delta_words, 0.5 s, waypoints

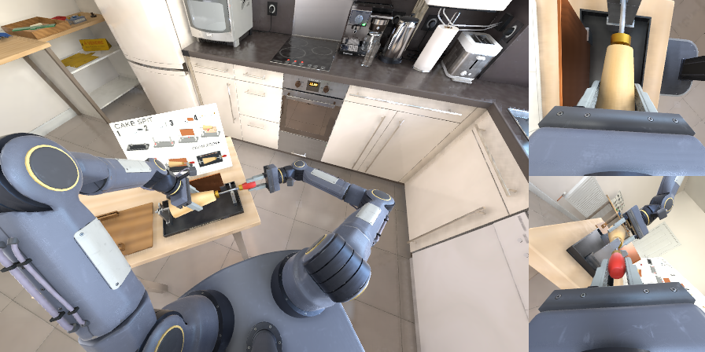R -59 633 413, -94 0 -33, -16 -88 44, 29. L -261 635 340, 32 94 10, 33 -1 -94, 61. Base. Camera 1474, 0 81 59, 100 0 0

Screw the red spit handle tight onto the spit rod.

R left 11 up 1 near 4 tipaway 0 close 7 L right 0 close 10 B500500500
